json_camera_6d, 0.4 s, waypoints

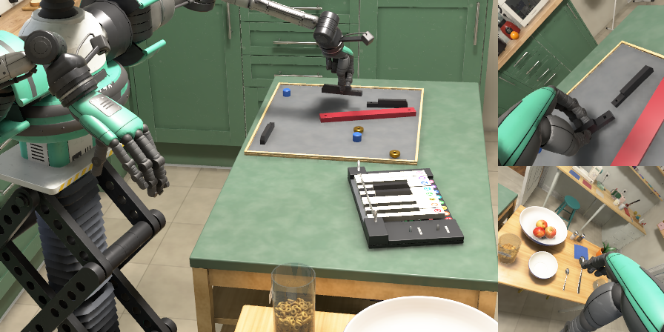R -181 14 1243, 5 89 46, 89 17 -42, 96, tips 15 -12 123, 21 106 124, 4 106 125, -13 107 122, -28 104 102. L 255 -216 2221, 5 88 46, -37 45 -81, 6, tips 15 -36 124, 23 -57 126, 7 -57 125, -10 -41 57, -21 -41 52. Base. Camera 915, -4 -89 -46
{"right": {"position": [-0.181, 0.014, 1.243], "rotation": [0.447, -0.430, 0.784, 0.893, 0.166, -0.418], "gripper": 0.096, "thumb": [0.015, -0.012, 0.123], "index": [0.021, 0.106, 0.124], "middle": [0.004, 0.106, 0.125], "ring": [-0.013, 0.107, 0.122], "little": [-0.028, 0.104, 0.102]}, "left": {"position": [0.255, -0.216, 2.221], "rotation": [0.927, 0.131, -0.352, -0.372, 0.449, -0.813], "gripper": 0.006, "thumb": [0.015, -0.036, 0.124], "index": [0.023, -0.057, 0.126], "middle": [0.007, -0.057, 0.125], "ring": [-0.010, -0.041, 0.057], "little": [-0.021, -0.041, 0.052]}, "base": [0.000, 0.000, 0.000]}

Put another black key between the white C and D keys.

{"right": {"position": [-0.181, 0.015, 1.243], "rotation": [0.447, -0.430, 0.784, 0.893, 0.166, -0.418], "gripper": 0.096, "thumb": [0.015, -0.012, 0.123], "index": [0.021, 0.106, 0.124], "middle": [0.004, 0.106, 0.125], "ring": [-0.013, 0.107, 0.122], "little": [-0.028, 0.104, 0.102]}, "left": {"position": [0.260, -0.183, 2.127], "rotation": [0.674, 0.311, -0.671, -0.737, 0.350, -0.578], "gripper": 0.000, "thumb": [0.017, -0.052, 0.118], "index": [0.022, -0.049, 0.122], "middle": [0.006, -0.048, 0.121], "ring": [-0.010, -0.042, 0.056], "little": [-0.021, -0.041, 0.052]}, "base": [0.000, 0.000, 0.000]}
